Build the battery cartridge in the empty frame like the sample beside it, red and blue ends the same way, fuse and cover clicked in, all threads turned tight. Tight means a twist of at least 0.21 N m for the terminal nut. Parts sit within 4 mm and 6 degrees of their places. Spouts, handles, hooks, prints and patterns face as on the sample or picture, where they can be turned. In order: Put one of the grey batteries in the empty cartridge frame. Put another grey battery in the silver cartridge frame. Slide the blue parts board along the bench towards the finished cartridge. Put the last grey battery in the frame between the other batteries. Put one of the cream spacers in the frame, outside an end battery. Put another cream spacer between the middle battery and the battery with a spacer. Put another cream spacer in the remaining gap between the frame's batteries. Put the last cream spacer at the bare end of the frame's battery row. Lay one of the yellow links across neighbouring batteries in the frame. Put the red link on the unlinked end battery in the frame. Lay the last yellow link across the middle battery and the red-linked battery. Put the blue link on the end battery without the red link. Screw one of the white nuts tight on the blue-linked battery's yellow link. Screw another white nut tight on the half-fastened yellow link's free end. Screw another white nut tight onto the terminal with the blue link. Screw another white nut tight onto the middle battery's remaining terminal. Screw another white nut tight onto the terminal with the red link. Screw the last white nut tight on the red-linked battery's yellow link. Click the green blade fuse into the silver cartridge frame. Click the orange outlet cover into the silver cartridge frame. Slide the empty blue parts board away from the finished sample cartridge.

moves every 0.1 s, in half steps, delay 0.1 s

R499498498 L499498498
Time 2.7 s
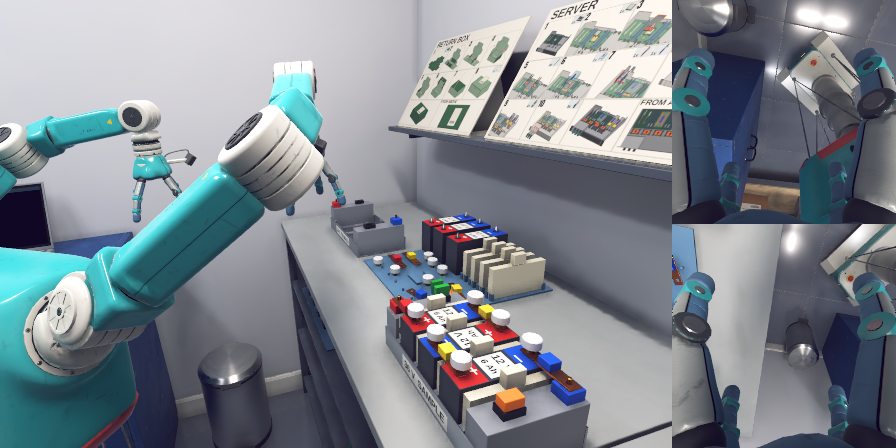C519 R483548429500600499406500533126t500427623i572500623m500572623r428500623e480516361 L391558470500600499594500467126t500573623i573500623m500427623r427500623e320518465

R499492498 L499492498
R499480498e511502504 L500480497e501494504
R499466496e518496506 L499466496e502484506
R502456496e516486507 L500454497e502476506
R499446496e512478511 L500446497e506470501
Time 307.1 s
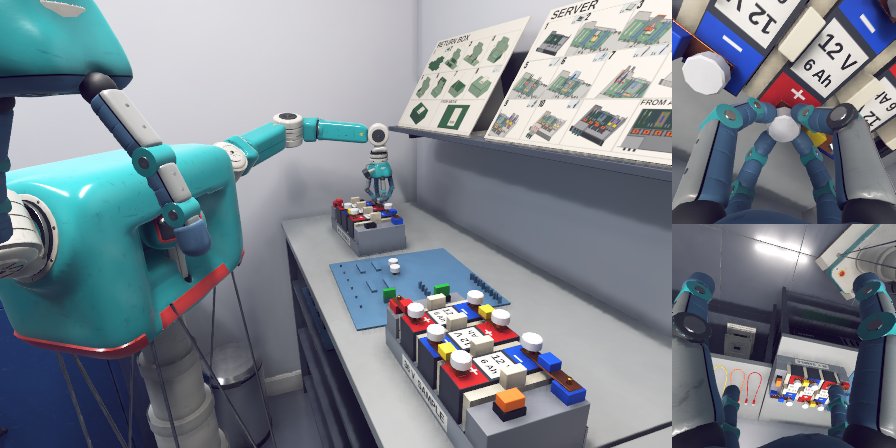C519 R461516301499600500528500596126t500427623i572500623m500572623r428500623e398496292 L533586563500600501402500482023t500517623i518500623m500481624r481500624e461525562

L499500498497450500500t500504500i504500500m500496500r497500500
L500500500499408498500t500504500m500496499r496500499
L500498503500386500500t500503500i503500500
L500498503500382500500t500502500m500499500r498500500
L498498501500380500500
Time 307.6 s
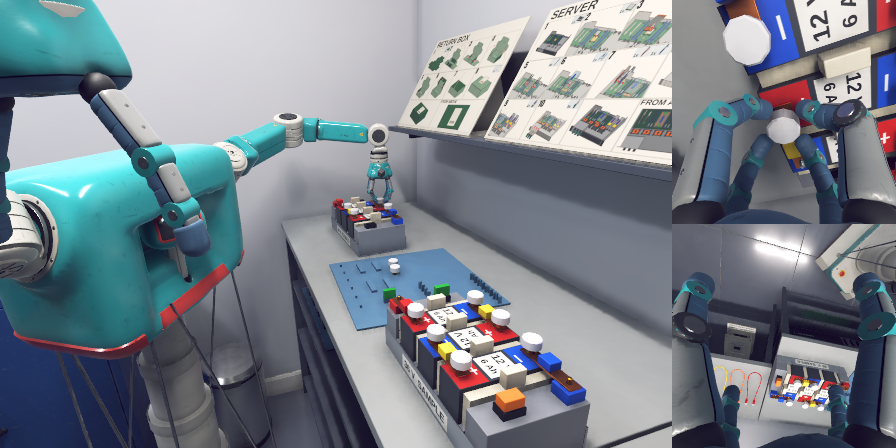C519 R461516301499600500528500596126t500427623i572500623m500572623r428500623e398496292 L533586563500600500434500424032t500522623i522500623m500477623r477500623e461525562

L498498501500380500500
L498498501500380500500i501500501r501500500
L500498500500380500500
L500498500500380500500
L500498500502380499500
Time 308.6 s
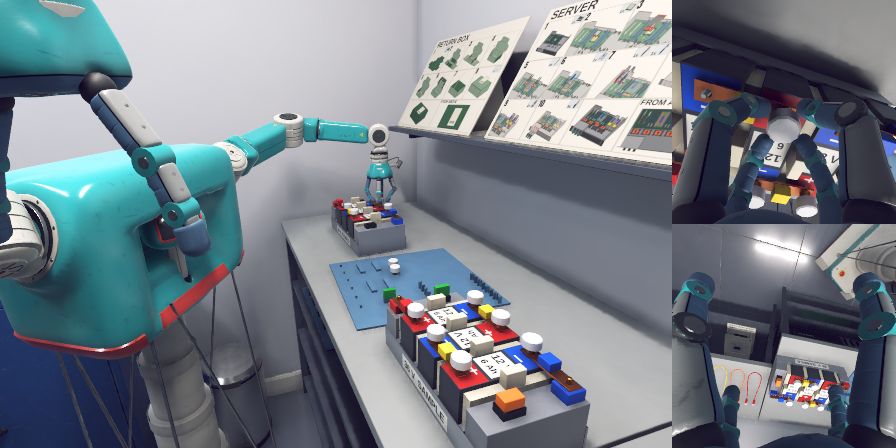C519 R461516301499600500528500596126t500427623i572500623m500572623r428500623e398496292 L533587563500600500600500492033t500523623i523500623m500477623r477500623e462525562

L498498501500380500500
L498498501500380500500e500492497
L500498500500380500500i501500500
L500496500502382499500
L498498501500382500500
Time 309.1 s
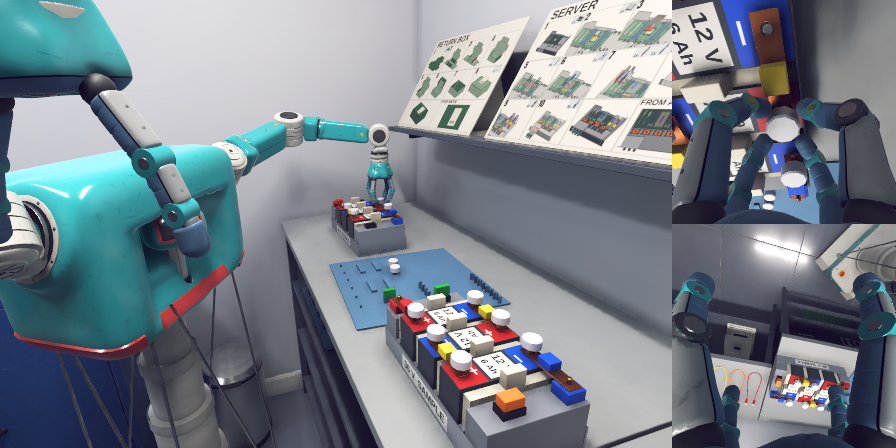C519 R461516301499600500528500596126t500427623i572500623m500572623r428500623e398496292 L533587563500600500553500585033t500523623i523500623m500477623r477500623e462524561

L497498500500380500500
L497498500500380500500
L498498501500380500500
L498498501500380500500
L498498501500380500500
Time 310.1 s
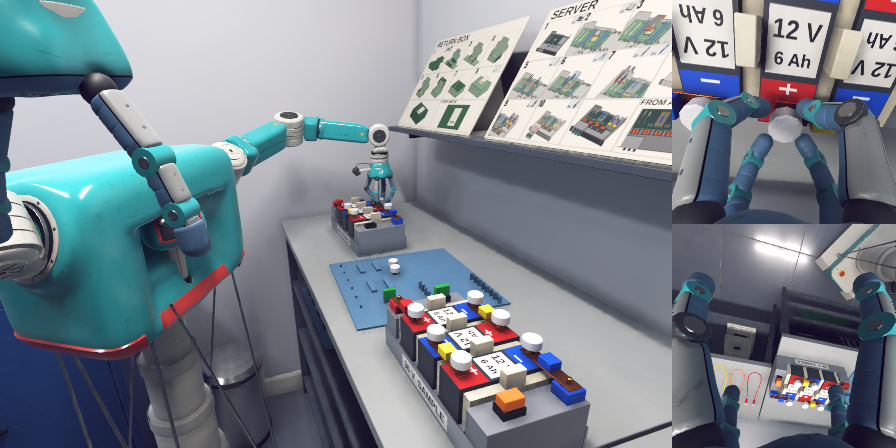C519 R461516301499600500528500596126t500427623i572500623m500572623r428500623e398496292 L533587563499600500407500537032t500523623i524500623m500477623r477500623e462524561

Lt500495500i495500500m500506500r505500500
hold
Li494500500r505500500
Lt500501500i494500500m500506500r506500500
Lt500501500i494500500m500506500r503500500
Lt500495498i493500497m500507497r507500497
Lt500483492i478500487m500522487r522500487
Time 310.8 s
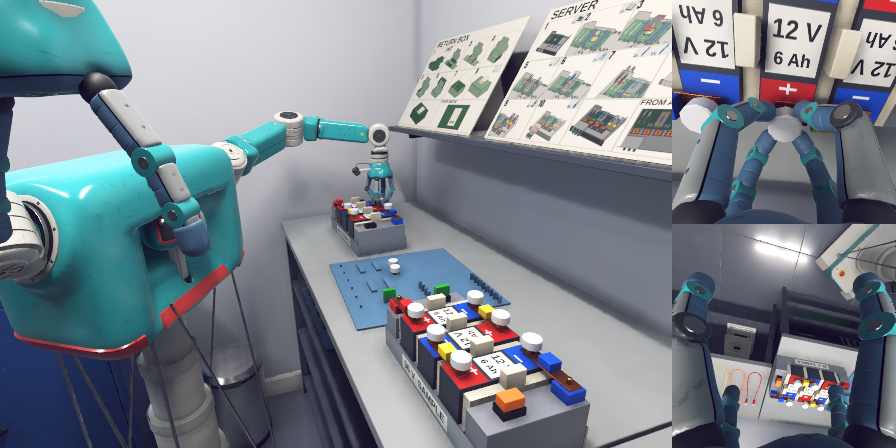C519 R461516301499600500528500596126t500427623i572500623m500572623r428500623e398496292 L533586563500600500407500538024t500521623i518500624m500483625r481500624e462524561

Lt500475486i468500476m500532475r533500476
L497498500500524500500t500480489i473500482m500527481r528500482
L497498500500566500500m500526482
L498498501500598500500r527500483
L498498501500610500500
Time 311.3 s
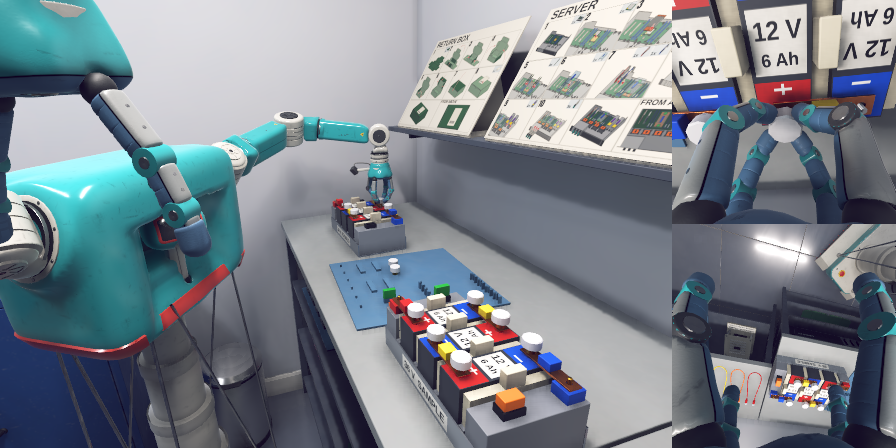C519 R461516301499600500528500596126t500427623i572500623m500572623r428500623e398496292 L533587563499600500424500564020t500518623i516500623m500484623r483500623e462524561

L498498501500612500500
L498498501500612500500
L498498501500610500500
L500498500499610498500
L500498500499612498500
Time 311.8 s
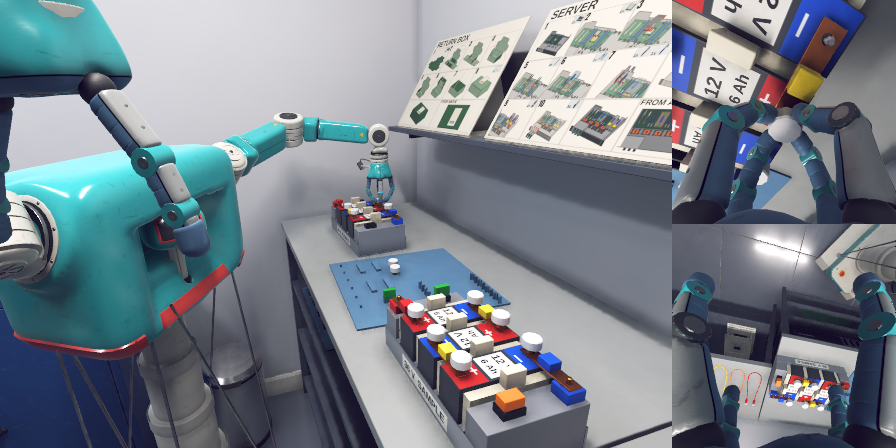C519 R461516301499600500528500596126t500427623i572500623m500572623r428500623e398496292 L533587563500600500515500599020t500518623i516500623m500484623r483500623e462524562

L500496500500612500500t500480488i472499481m500528481r528499481e502496499
L500496500500612500500t500478486i469499478m500531478r531499478
L500496500500612500500t500481489i474499483m500526483r527499483
L502496499500612500500t500480488i472499481m500528481r528499481
L502496499500610500500t500478486i469499478m500531477r531499478
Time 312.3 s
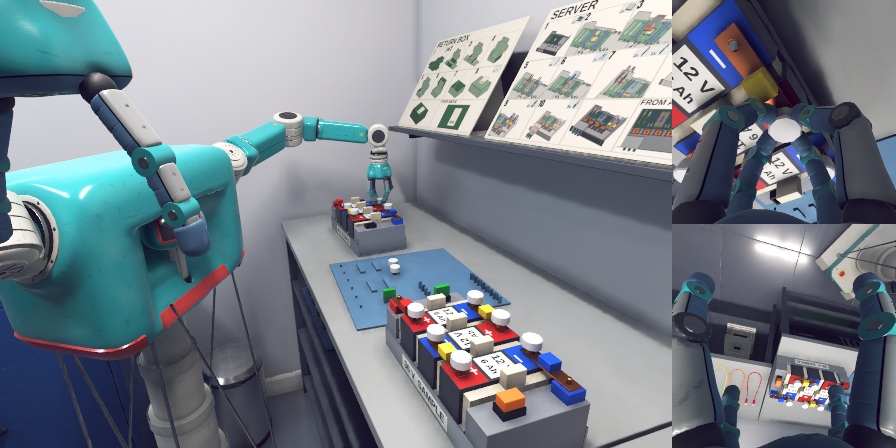C519 R461516302499600500528500596126t500427623i572500623m500572623r428500623e398496292 L533587563500600500592500539020t500517622i516500623m500484623r483500623e461524562

L502496499500610500500t500480489i472499481m500528481r528499482
L502496499500612500500t500478486i469499478m500531477r531499478
L500496497498612501500t500476484i467499474m500534474r534499475
L500496497498612501500t500475483i465499473m500535472r535499473
L500496497500612500500i465499473r535499473
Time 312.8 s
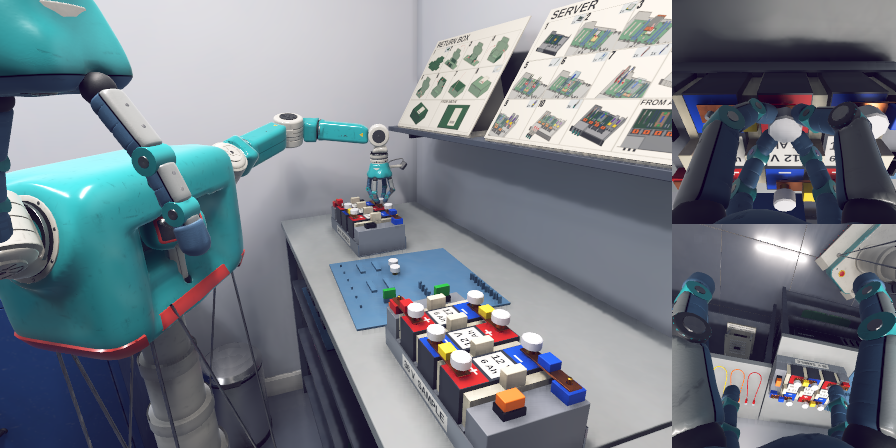C519 R461516302499600500528500596126t500427623i572500623m500572623r428500623e398496292 L533587563499600500581501442019t500517622i516500623m500484623r483500623e462525562

L500496497499612498500i465499473r535499473
L499496498500612500500i465499473r535499473
L499496498500610500500i466499473r535499473
L499496498498610501500i466499473r535499473e502498499
L499496498498612501500i466498473r535498473
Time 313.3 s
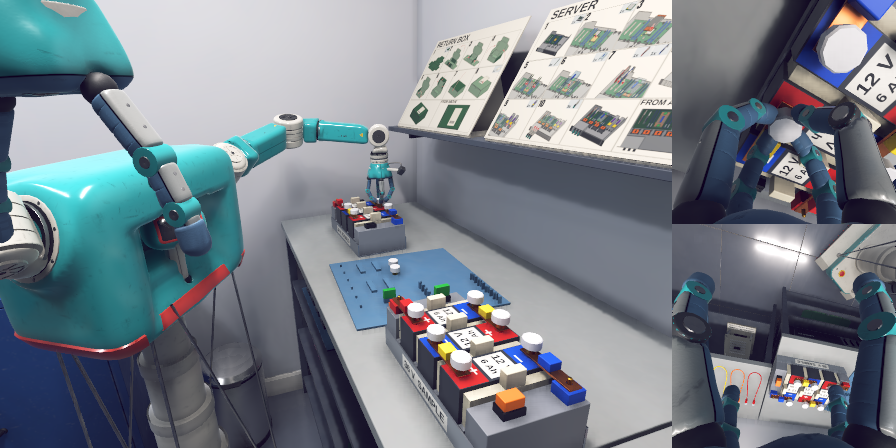C519 R461516302499600500528500596126t500427623i572500623m500572623r428500623e398496292 L533587563500600500493500400019t500517622i516500623m500484623r483500623e461525562

L499496498500612500500i466498473r535498473
L497496497500612500500i466498473r535498473
L499496498500612500500i466498473r535498473
L497496500500612500500i466498473r535498473
L497496500500586500500i466498473r535498473
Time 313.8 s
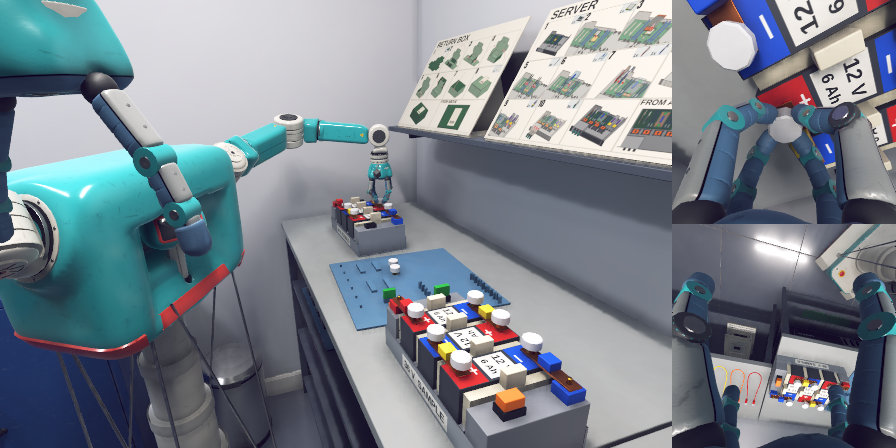C519 R461516302499600500528500596126t500427623i572500623m500572623r428500623e398496292 L533587563500600500411500454019t500517622i516500623m500484623r483500623e462525562

L497496500500542500500i466498473r535498473
L497496500500512500500i466498473r535498473
Li466498473r535498473
Li466498473r535498473
Lt500486493i480499489m500520489r520499489
Lt500501500i499500500m500501500r501500500
Lt500502500i501500500m500499500r499500500
L497496500500498500500t500503500i502500500m500498500r498500500
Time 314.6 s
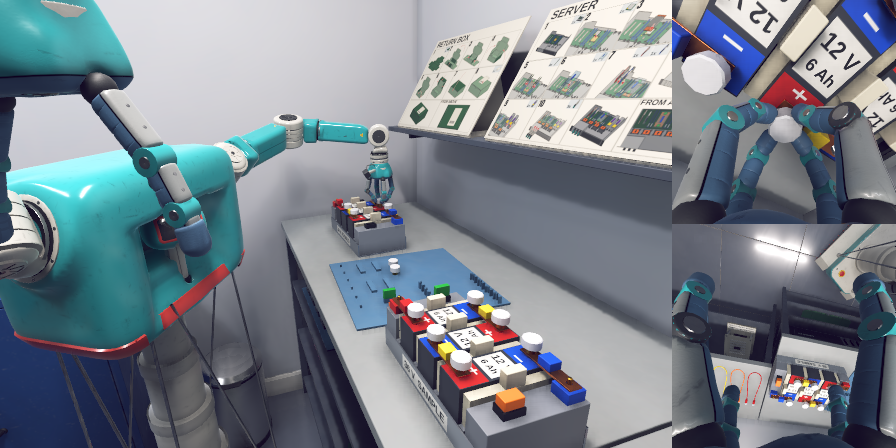C519 R461516301499600500528500596126t500427623i572500623m500572623r428500623e398496292 L533587563500600500402500482021t500518622i517500623m500484623r482500623e461526562

L497498500500472500500t500503499i503500499m500497499r497500499
L497498500500428500500
L498498501500396500500t500500499
L498496501500382500500t500499500
L500498500500380500500i501500500m500499500r499500500
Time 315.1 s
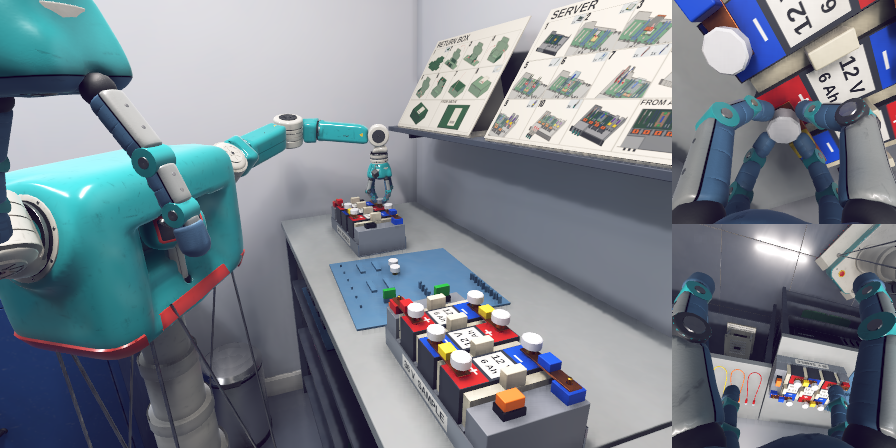C519 R461516301499600500528500596126t500427623i572500623m500572623r428500623e398496292 L533587563500600500420500441028t500522622i520500622m500480623r479500623e461525562

L500498500500380500500t500501501i502500500m500497500
L498498501500380500500t500502501r499500500e503492497
L498496501500380500500t500502501
L500496500502380499500i502500501r499500501
L499498498502380499500
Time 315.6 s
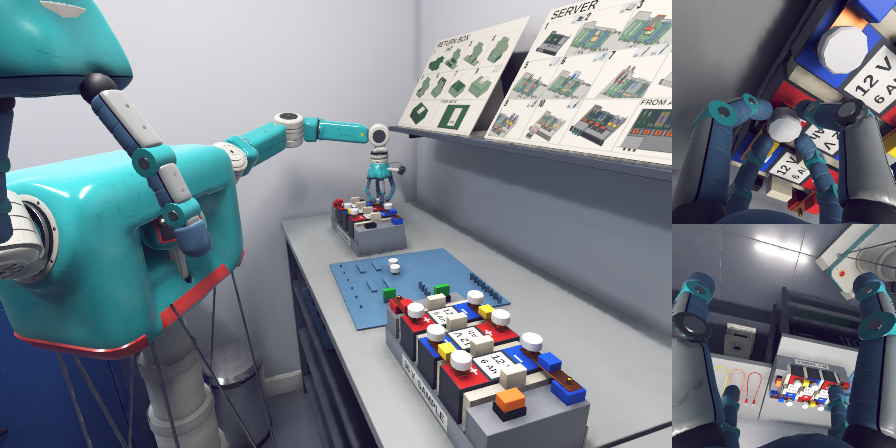C519 R461516301499600500528500596126t500427623i572500623m500572623r428500623e398496292 L533587563500600500517500401031t500522623i522500622m500477623r478500623e462524562

L499498498499380498500
L498498501499380498500
L498498501500380500500
L498498501500380500500
L500496500500380500500
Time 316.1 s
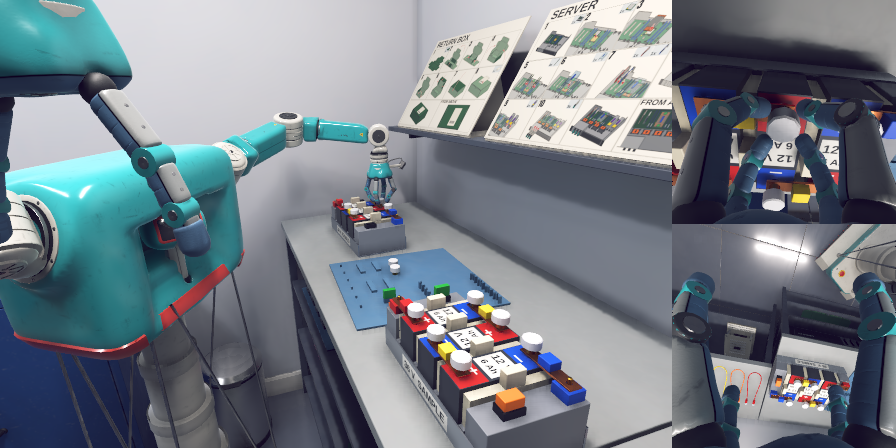C519 R461516301499600500528500596126t500427623i572500623m500572623r428500623e398496292 L533587563500600500595500470032t500523623i523500623m500477623r477500623e462524562

L496498501501380502500
L484498500500380503500m500502500
L476498496498378504500i499500499m500508498
L483496495500376500500
L498498501500376500500m500503499
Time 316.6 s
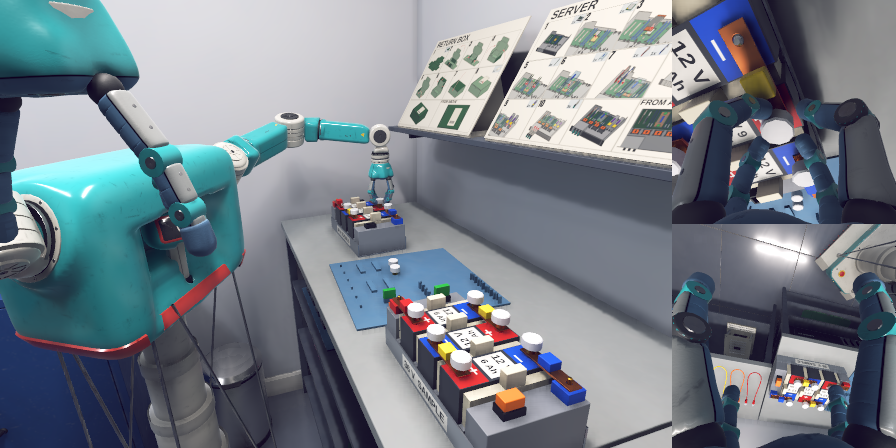C519 R461516301499600500528500596126t500427623i572500623m500572623r428500623e398496292 L533587563500600500571500570035t500523623i522500623m500474624r477500624e462524562

L504502502498378501500
L502498499500380500500
L497494500500380500500
L488498502500378503500i499500500
L480498498498376504500i493500499
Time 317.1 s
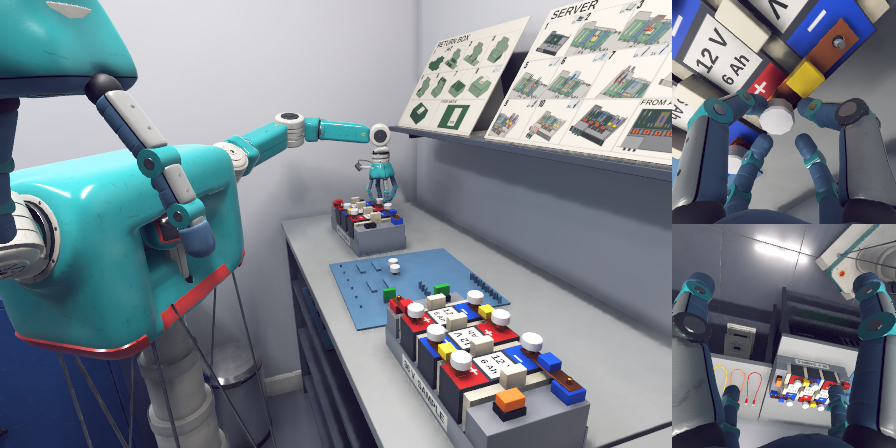C519 R462516302498600500528500596126t500427623i572500623m500572623r428500623e398496292 L536587563502600500469500595033t500524623i529500624m500477623r477500624e462524561

L473498489498376504500i487500498e497490500
L489492496502402499500t500502501i493500499
L503500500500450500500i498500500
hold
L498496501i501500500
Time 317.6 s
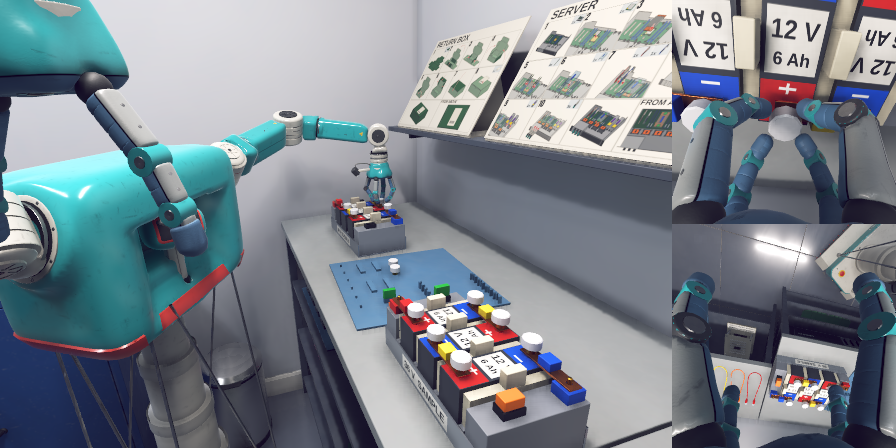C519 R461516302499600500528500596126t500427623i572500623m500572623r428500623e398496292 L533587563500600500407500537032t500523623i522500623m500477623r477500624e462523561

hold
hold
hold
L500500500
hold
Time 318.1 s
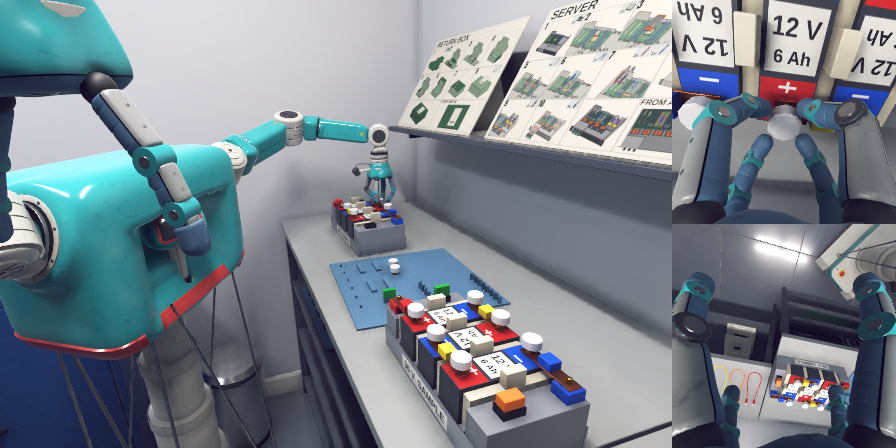C519 R461516302499600500528500596126t500427623i572500623m500572623r428500623e398496292 L533587563500600500407500537033t500523623i523500623m500477623r477500624e462523561

hold
hold
L500498500
Lt500495500i495500500m500503501r505500500
Lm500504501r506500500
Lt500494500i494500500
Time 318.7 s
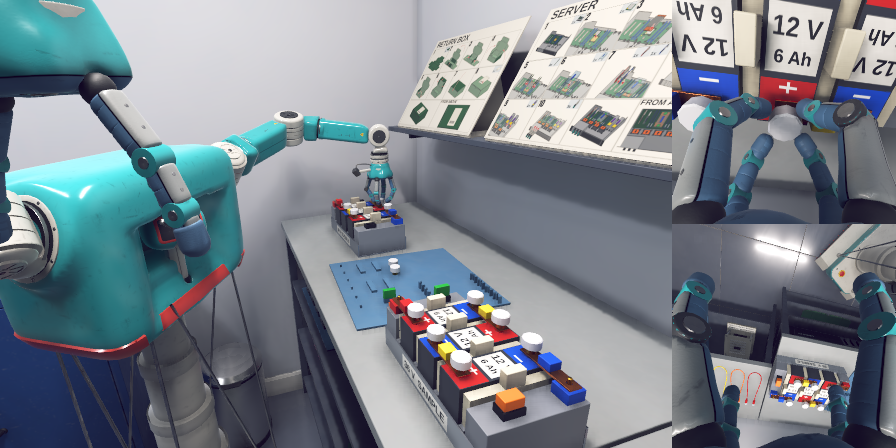C519 R461516301499600500528500596126t500427623i572500623m500572623r428500623e398496292 L533587563500600500407500537030t500521623i522500623m500478623r478500624e462523561

Lt500500499i494500500m500506500r506500500
Lt500500499i499500499m500506499r506500499
Lm500506499r502500499
Li500500499r501500499
Lt500489496i482500492m500514493r516500492
Lt500479489i468500481m500527482r530500481
Lt500472482i461500471m500535471r538500470
L498496501500508500500m500534472
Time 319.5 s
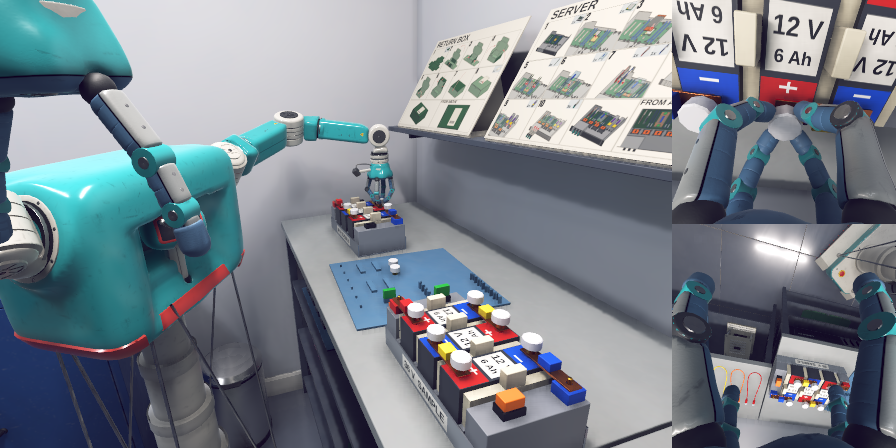C519 R461516301499600500528500596126t500427623i572500623m500572623r428500623e398496292 L533587563500600500407500537021t500519623i518500623m500485623r484500623e462523561

L498496501500546500500t500474483i463500472m500533473r536500471
L498496501498586501500
L498496501500606500500
L498496501500610500500
L498496504500612500500
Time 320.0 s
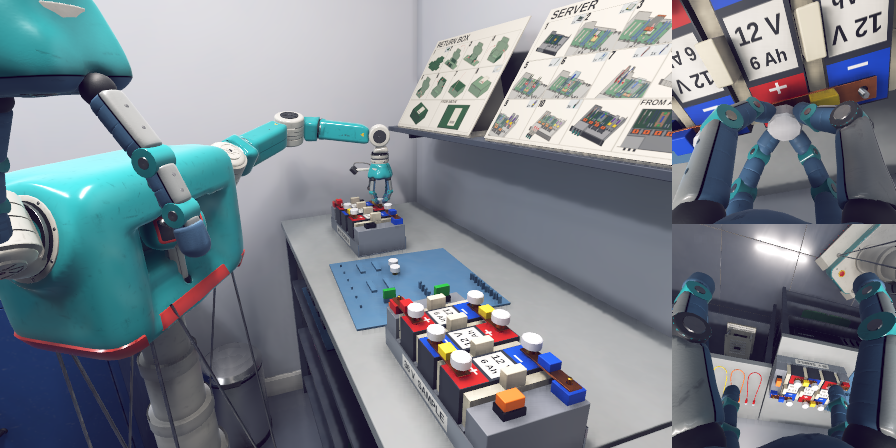C519 R461516301499600500528500596126t500427623i572500623m500572623r428500623e398496292 L533587563500600500438500578019t500519622i518500623m500486622r485500623e462524561

L498496504500612500500
L499496506500610500500
L499496506500610500500
L501496504502612499500
L502496506500612497500
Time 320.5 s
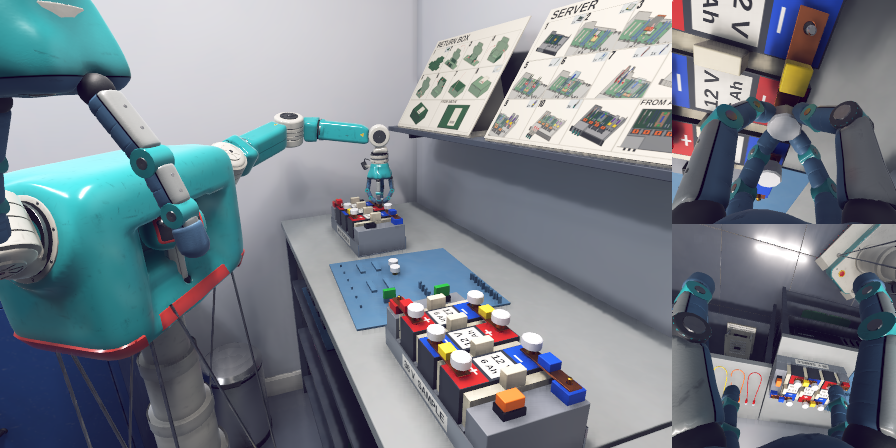C519 R461516301499600500528500596126t500427623i572500623m500572623r428500623e398496292 L533587562499600499534501594019t500518622i518500623m500486622r485500623e462524562

L502496506499612498500
L505496506500610500500
L505496506502610499500
L507496505500612497500
L507496505499612498500
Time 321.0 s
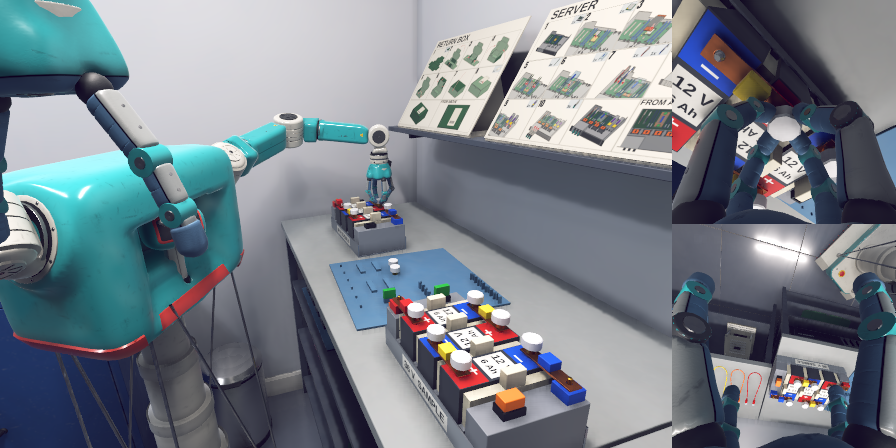C519 R461516301499600500528500596126t500427623i572500623m500572623r428500623e398496292 L532587563499600500598501520019t500518622i518500623m500486622r485500623e462525562

L508496504499612498500e503496497
L507496502500612497500
L508496501500612497500
L508496501499612498500
L507496499499610498500
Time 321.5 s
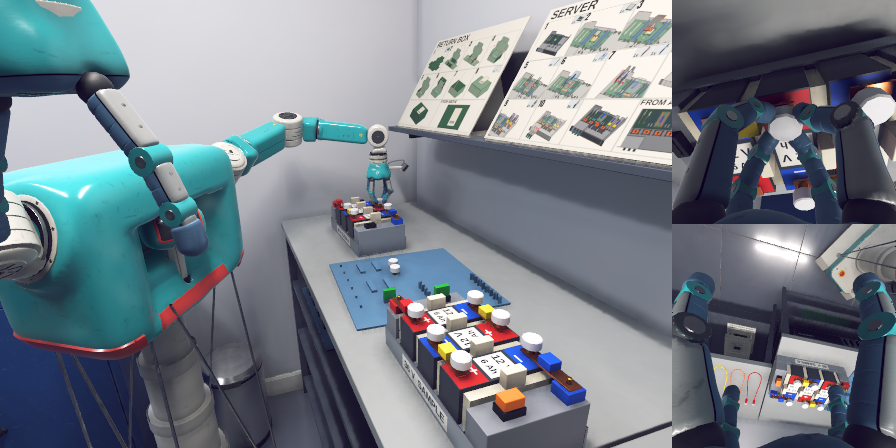C519 R461516301499600500528500596126t500427623i572500623m500572623r428500623e398496292 L532587563499600501568501426019t500518622i517500623m500486622r485500623e461524562

L506496498499610498500
L506496498499612498500
L506496498499612498500
L505496496500612500500
L505496496500612500500
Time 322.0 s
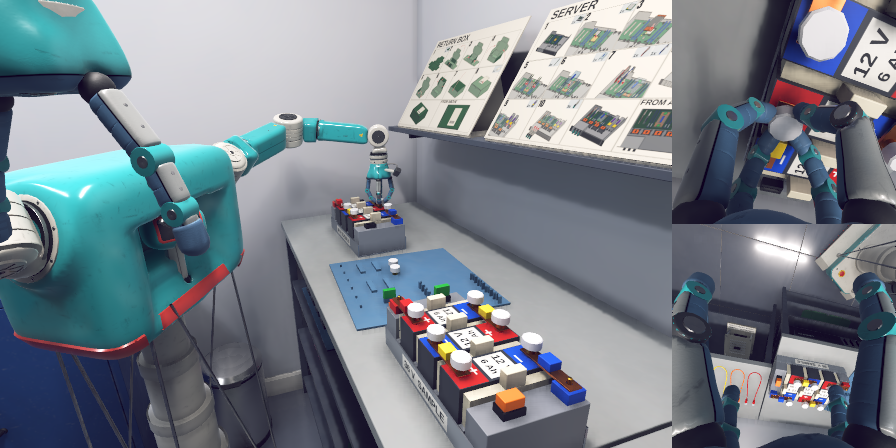C519 R461516302499600500528500596126t500427623i572500623m500572623r428500623e398496292 L533587564500600500473500404019t500519622i517500623m500486622r485500623e461525562

L503496495500612500500
L502496496499612498500
L502496496497604500500
L500496497498566501500
L500496497500526500500
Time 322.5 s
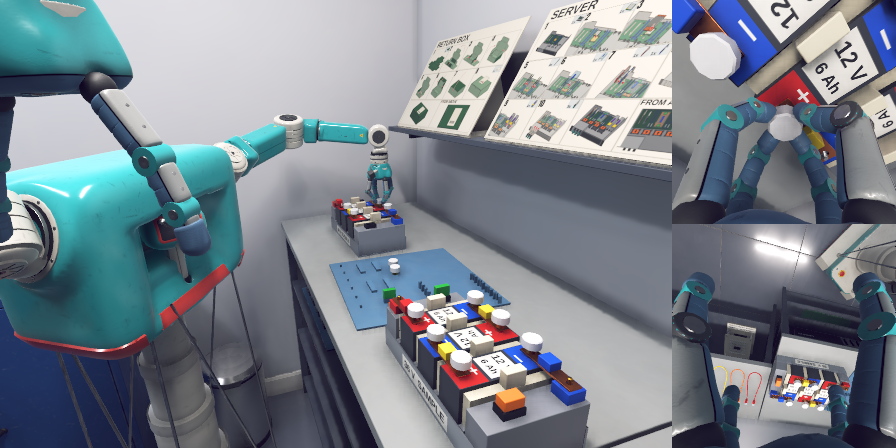C519 R461516302499600500528500596126t500427623i572500623m500572623r428500623e398496292 L533587563500600500404500471019t500519622i517500623m500486622r485500623e462526562

Li463501473m501533474r536501472
Li463501473m501533474r536501472
Lt500480488i470501481m501527481r529501480
Lt500493497i489500495m500510495r511500495
Lt500501500i501500500m500499500r499500500
Lt500502500i502500500m500498500r498500500
L499496498500490500500t500503500i503500500m500497500r498500500
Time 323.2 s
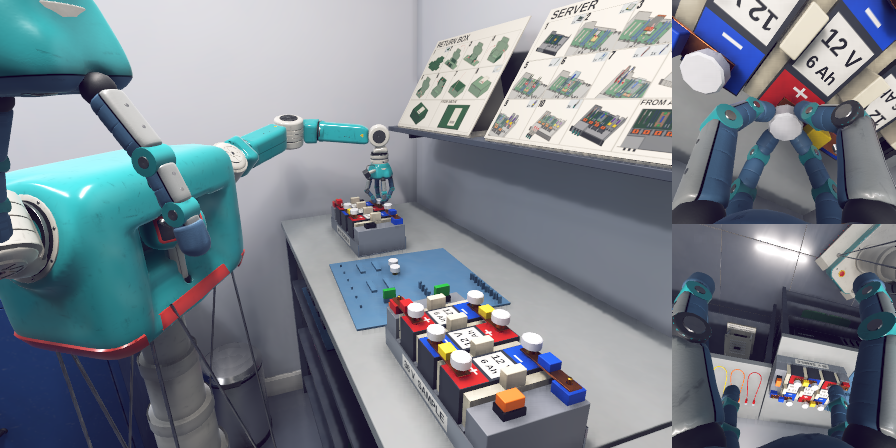C519 R461516302499600500528500596126t500427623i572500623m500572623r428500623e398496292 L533587563500600500402500482023t500521623i519500623m500484623r483500624e462526562

L499496498500450500500r498500499
L497498500500408500500m500498500
L497498500500386500500
L498498501500380500500t500498500
L500496500500380500500e500490497
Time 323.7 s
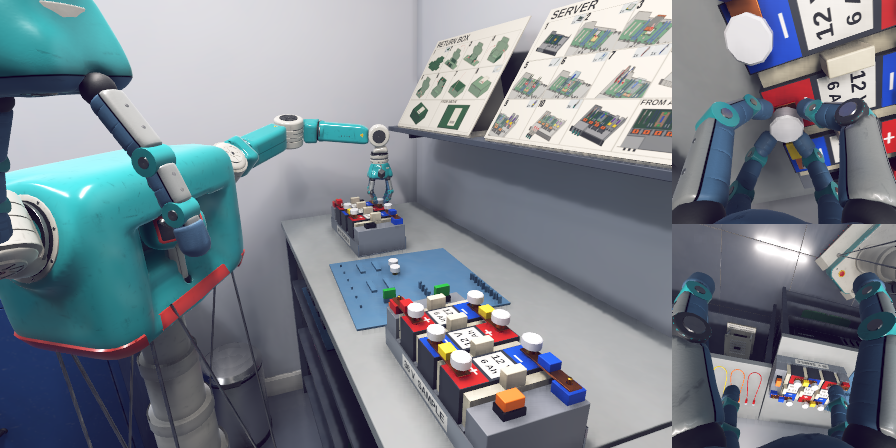C519 R461516301499600500528500596126t500427623i572500623m500572623r428500623e398496292 L533587563500600500434500425028t500523623i521500623m500482623r480500623e462526562

L500498500500380500500
L500496500502380499500
L497498500500380500500
L498498501500380500500r502500500
L500498500500380500500
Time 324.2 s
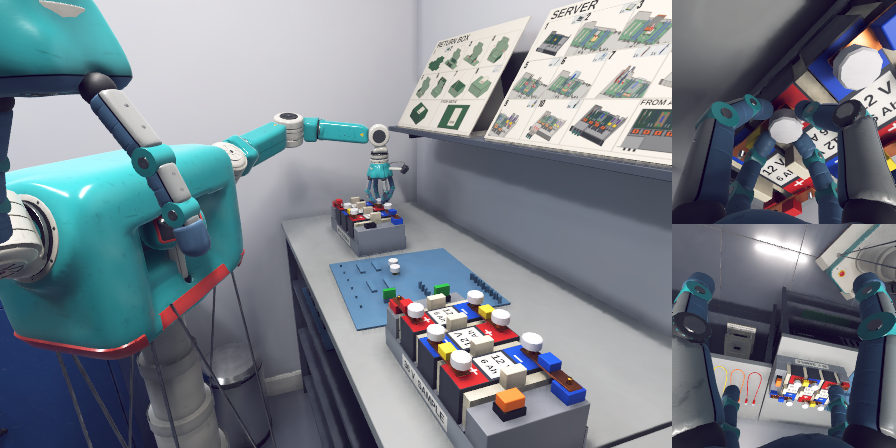C519 R461516301499600500528500596126t500427623i572500623m500572623r428500623e398496292 L533587563500600500538500407027t500521623i521500623m500481623r479500623e462525562

L499498498502380499500r503500500
L499498498502380499500m500501499r503500499
L500498500500380500500r503500499
L500498500499380498500m500502499
L500498500500380500500
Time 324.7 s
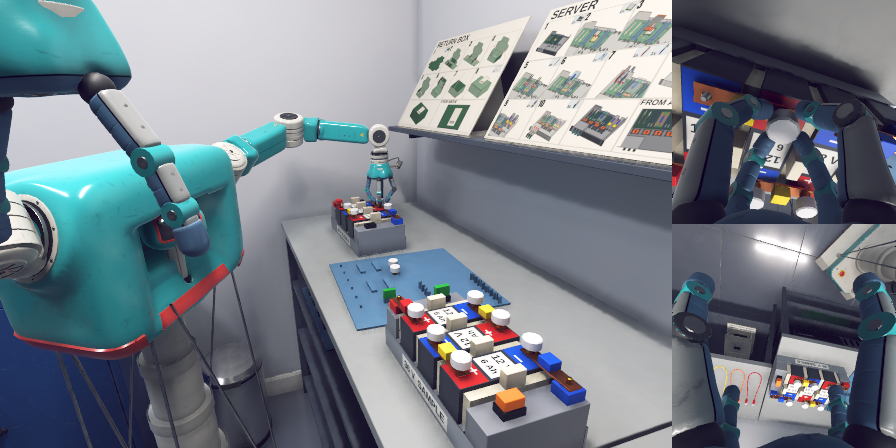C519 R461516301499600500528500596126t500427623i572500623m500572623r428500623e398496292 L533587563500600500600500492028t500521623i521500623m500480623r481500623e462525562

L498498501500380500500i501500500m500503499
L500498500500380500500m500504499
L500498500502380499500r499500500
L500498500500380500500
L498496501500380500500
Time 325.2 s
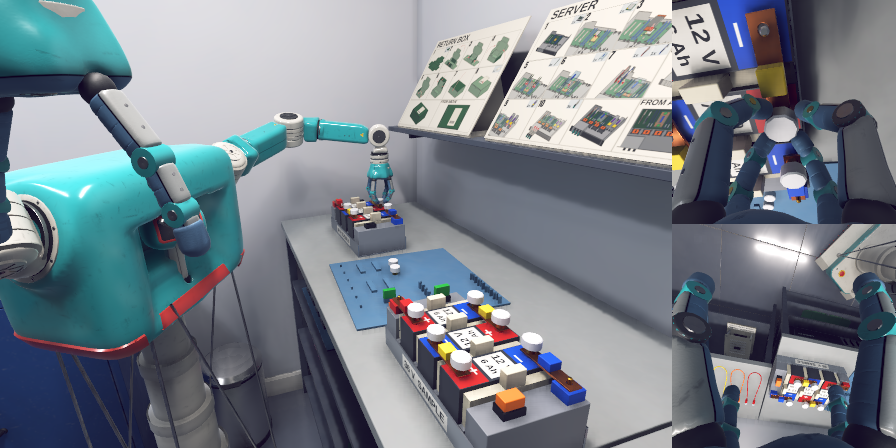C519 R461516301499600500528500596126t500427623i572500623m500572623r428500623e398496292 L533587563500600500553500585027t500521623i522500623m500481623r482500623e462524562

L498498501500378500500m500503499
L498498501500380500500
L498498501500380500500
L498496501500380500500m500502499
L500498500500380500500
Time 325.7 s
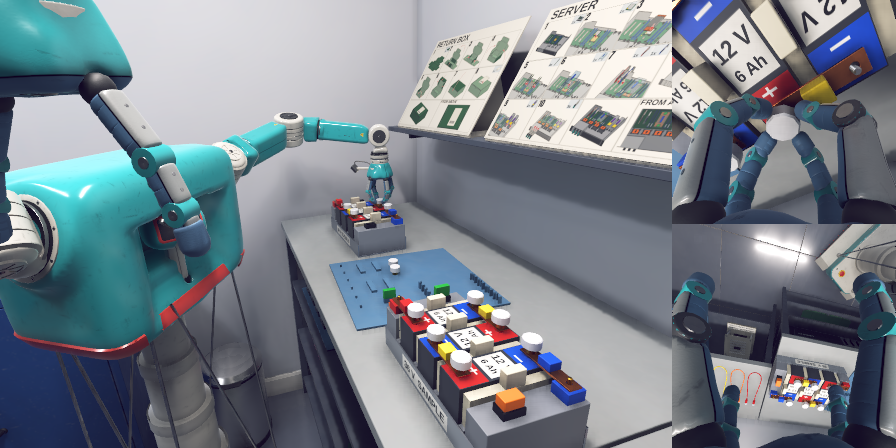C519 R461516301499600500528500596126t500427623i572500623m500572623r428500623e398496292 L533587563500600500448500585025t500521623i522500623m500482622r481500623e462524562

L500498500500388500500
L498498501500428500500m500500499
Lm500499500e499492498
L498498501500496500500t500500499m500498501
L500496500
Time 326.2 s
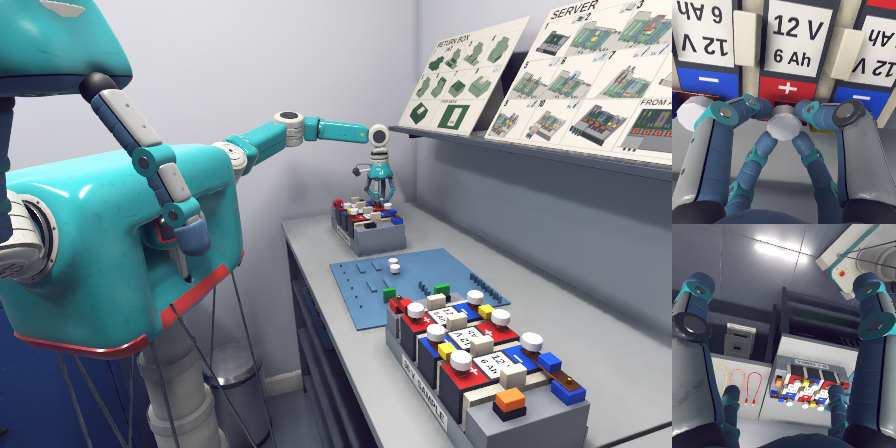C519 R461516301499600500528500596126t500427623i572500623m500572623r428500623e398496292 L533587563500600500407500536025t500521623i522500623m500483621r481500623e462524561

hold
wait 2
L497498500
L496496498
hold
Lt500500501i501500500m500497500r496500500
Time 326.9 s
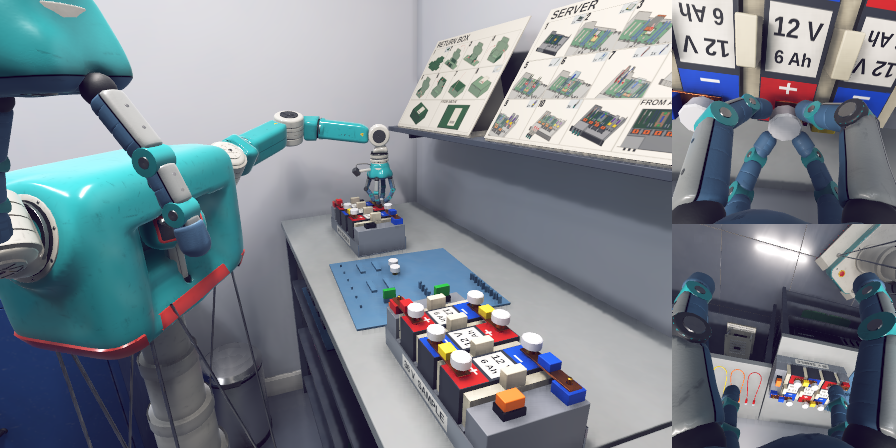C519 R461516301499600500528500596126t500427623i572500623m500572623r428500623e398496292 L533587563500600500407500537027t500521622i522500623m500481622r481500623e462523561

hold
Lt500501501m500497500
Lt500496501i495500500m500503501r504500501
Lr504500500
Lt500495500i494500500r505500500
L500498500t500500499i494500500m500505500r506500500
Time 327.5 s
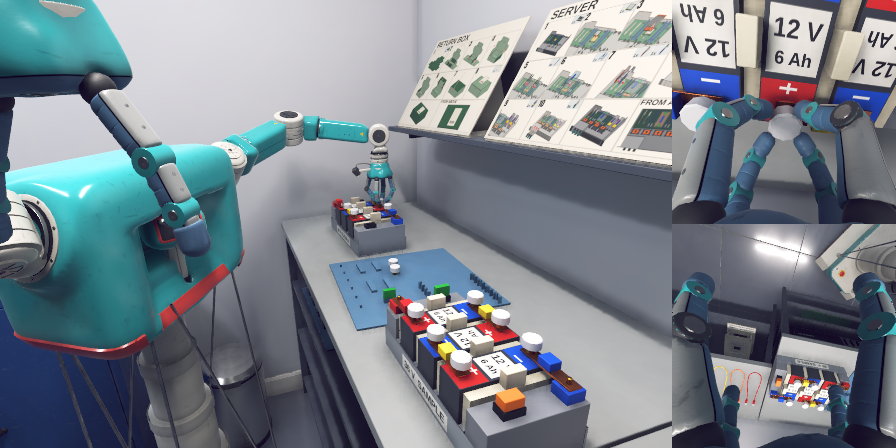C519 R461516301499600500528500596126t500427623i572500623m500572623r428500623e398496292 L533587563500600500407500537026t500520624i520500624m500480623r480500624e462523561

Li499500500m500506500
Lt500493497i492500496m500507497r507500497
Lt500482492i478500487m500520488r521500488
Lt500477488i471500481m500527481r527500481
L500498500500524500500
L500498500500568500500m500525483r526500483
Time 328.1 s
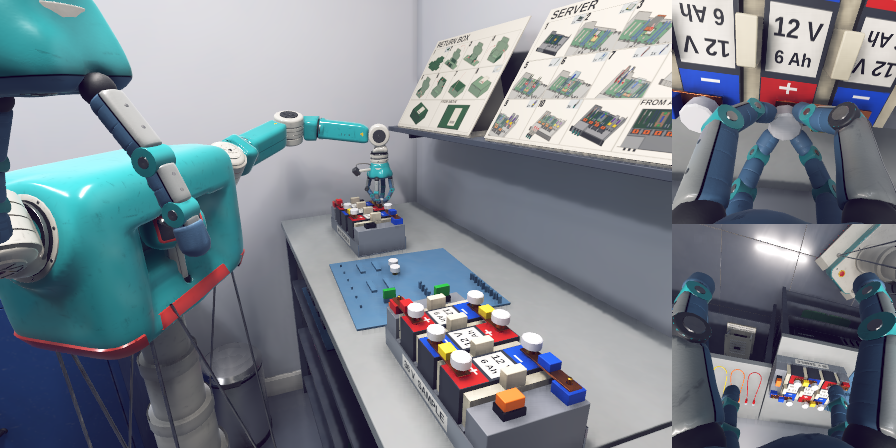C519 R461516301499600500528500596126t500427623i572500623m500572623r428500623e398496292 L533587563500600500407500537020t500518623i517500623m500485623r484500623e462523561

L498498501500598500500m500525484
L498498501500610500500r525501484
L498498501500612500500
L498498501499612498500t500477487i469501479m500528481r528501481
L500498503499610498500t500475484i466501475m500531477r531501477
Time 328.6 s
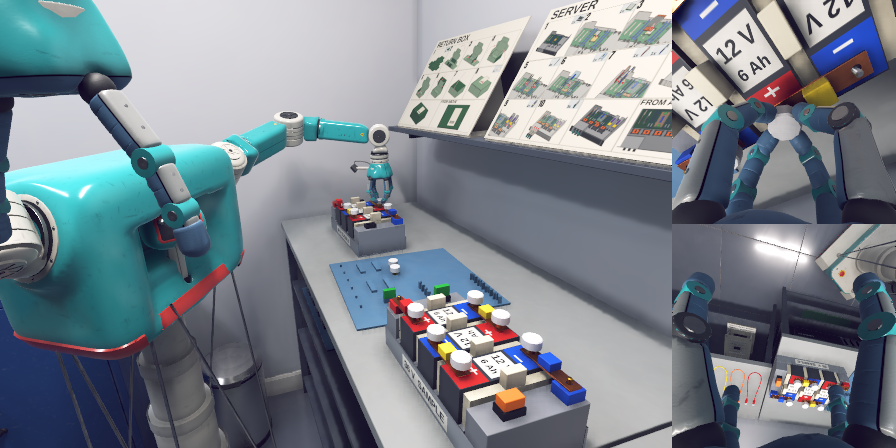C519 R461516301499600500528500596126t500427623i572500623m500572623r428500623e398496292 L533587563499600500464500593020t500518623i517500623m500485623r484500623e462524561

L500498503500610500500t500472482i464501472m500533474r533501474
L501498502500612500500i464501472m500533473r533501474
L501498502500612500500i464501472r533501474
L501496502499612498500i464501471r533501474
L503496503499612498500
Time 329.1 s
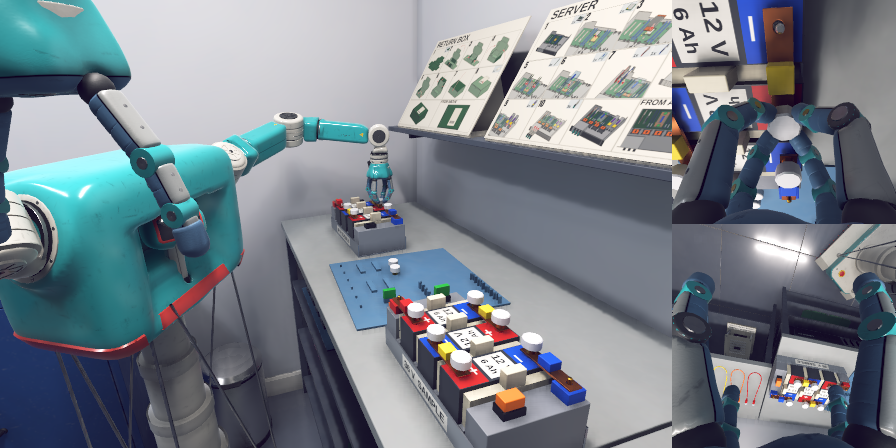C519 R461516301499600500528500596126t500427623i572500623m500572623r428500623e398496292 L533587563499600500561500579019t500517623i517500623m500485622r484500622e462524562

L503496503499612498500i464501471m501534473r533501474
L504496502499610498500t500473483i464501472m501534473r533501474
L504496502500610500500
L504496502500612500500i464501472m501534473r533501474
L504496499499612498500i464501472m501534473r533501474e499494498
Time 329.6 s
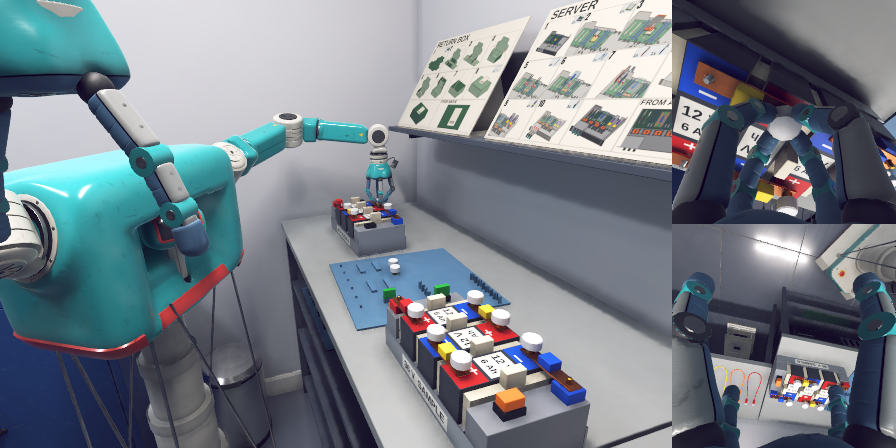C519 R461516301499600500528500596126t500427623i572500623m500572623r428500623e398496292 L532587563499600500599501490019t500517623i517500623m500485623r484500622e462525562

L504496499499612498500i464501472m501534473r533501474
L504496499499612498500i464501472m501534473r533501474
L504496499500612500500i464501472m501534473r533502474
L503496497500612500500i464502472m501534473r534502473
L503496497500612500500i464502472m501534473r534502473
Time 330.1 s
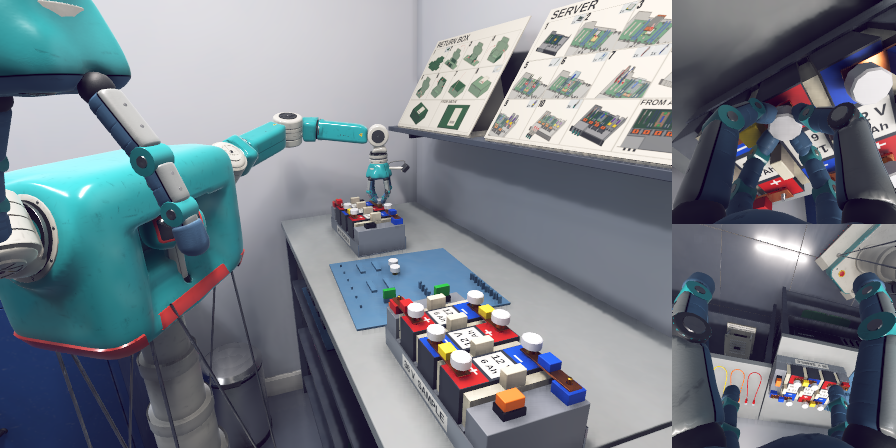C519 R461516302499600500528500596126t500427623i572500623m500572623r428500623e398496292 L532587563500600500543500410019t500518623i516500623m500485623r484500622e461524562

L503496497500612500500i464502472m501534473r533502473
L503496497498612501500i464502472m501533473r533502473
L502496496498612501500i464502472m501533473r533502473
L500496497500612500500i465502472m501533473r534502473
L500496497500596500500i465502473m501533474r534502474
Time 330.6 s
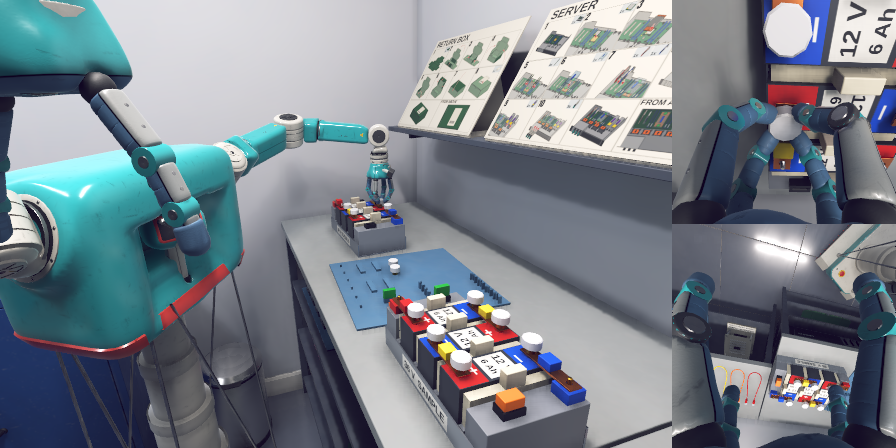C519 R461516302499600500528500596126t500427623i572500623m500572623r428500623e398496292 L533587563499600500446500416019t500518623i516500623m500485622r484500622e462525562

L499498498500500500500i465502472m501533473r534502473
Li465502472m501534473r534502473
Li465502472m501533473r534502473
Li465502473m501533474r534502474
Li465502473m501533474r534502474
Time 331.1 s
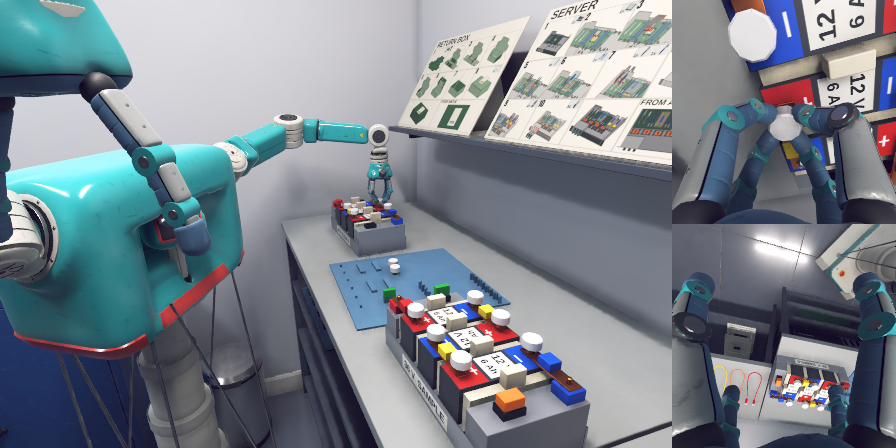C519 R461516302499600500528500596126t500427623i572500623m500572623r428500623e398496292 L533587563500600500430500429019t500517623i516500622m500485622r484500622e462525562

Li465502473m501533474r534502473
L499498498500494500500i465502473m501533474r534502473
L499498498500486500500i465502473m501533474r534502473
L499498498500480500500i465502473m501533474r534502473
L499498498500476500500i465502473m501533474r534502473
L500498500500504500500i465503473m501534474r534503473
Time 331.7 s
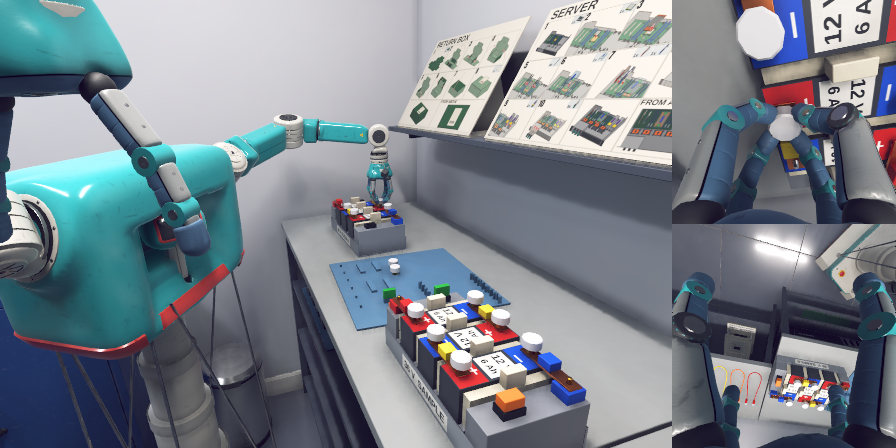C519 R461516302499600500528500596126t500427623i572500623m500572623r428500623e398496292 L533587563499600500437500422019t500517623i516500623m500485622r484500622e462526562

L500498500500514500500i465503473m501534474r534503473
Li465503473m501533474r534503473
Li465503473m501533474r534503473
Li465503473m501533474r534503473
Lt500481490i475502485m501524485r525502485
Lt500495498i493501497m500506497r507501497
Lt500501500i501500500m500499500r499500500
Lt500502500i502500500m500498500r498500500
L498498501500484500500t500503500i503500500m500497500r497500500
